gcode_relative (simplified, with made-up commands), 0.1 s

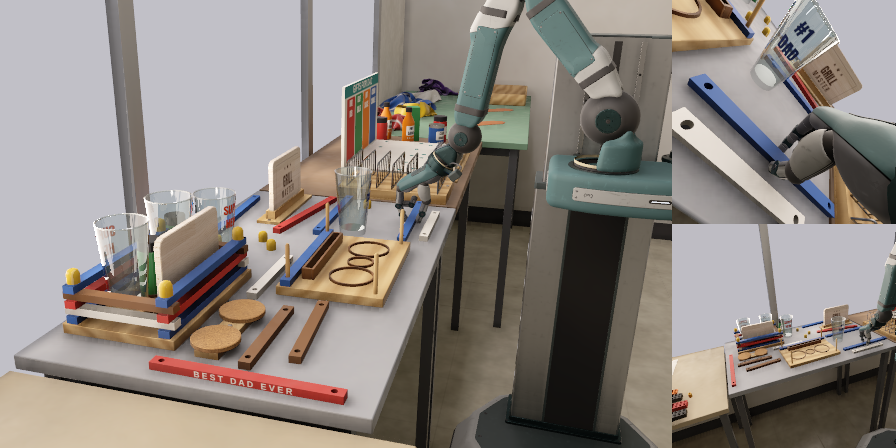R 16 -411 815, -12 -1 -99, 3 -100 0, 6, tips 15 32 124, 15 62 125, 7 44 72. Base. Camera 1525 -121 1312, -90 -29 -32, -31 95 1

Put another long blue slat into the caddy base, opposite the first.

G91 G1 X0.0 Y0.0 Z0.0 A0.0 B0.0 C0.0 S0.0
M100 (middle) 0.0 0.2 -2.1
